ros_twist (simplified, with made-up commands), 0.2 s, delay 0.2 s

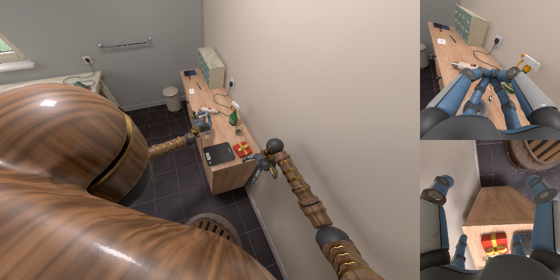R 586 -41 87, 0 0 -100, 0 100 0, 195, tips 0 -110 179, 109 0 179, 0 109 179, -109 0 179. L 741 468 193, 97 17 -15, 21 -38 90, 4, tips 0 11 178, 11 0 178, 0 -13 178, -11 0 178. Camera 97 41 968, 48 30 -82, 52 -85 0

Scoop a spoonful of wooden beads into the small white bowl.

right_twist: {linear: {x: 0.001, y: -0.002, z: 0.000}, angular: {x: 0.00, y: 0.00, z: 0.00}}
right_gripper: {position: 0.195}
right_thumb: {thumb_x: 0.000, thumb_y: 0.000, thumb_z: 0.000}
right_index: {index_x: 0.000, index_y: 0.000, index_z: 0.000}
right_middle: {middle_x: 0.000, middle_y: 0.000, middle_z: 0.000}
right_ring: {ring_x: 0.000, ring_y: 0.000, ring_z: 0.000}
left_twist: {linear: {x: 0.092, y: -0.201, z: 0.032}, angular: {x: 0.08, y: 0.03, z: 0.00}}
left_gripper: {position: 0.000}
left_thumb: {thumb_x: 0.000, thumb_y: 0.000, thumb_z: 0.000}
left_index: {index_x: 0.000, index_y: 0.000, index_z: 0.000}
left_middle: {middle_x: 0.000, middle_y: 0.000, middle_z: 0.000}
left_ring: {ring_x: 0.000, ring_y: 0.000, ring_z: 0.000}
